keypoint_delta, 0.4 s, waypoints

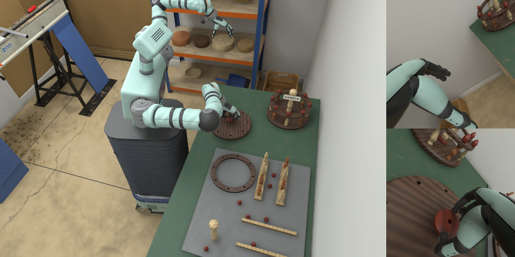R 108 1088 1011, 0 100 0, 93 0 -36, 23, tips 12 14 91, 14 62 92, 5 38 52. L 93 868 1439, 0 100 0, -99 0 10, 81, tips 13 10 103, 18 -89 104, 3 -90 105. Base. Camera 2014, -6 75 66, 100 8 0

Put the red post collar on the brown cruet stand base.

R499513499515500495486500506t501512496i502488495m500500500 L500500500
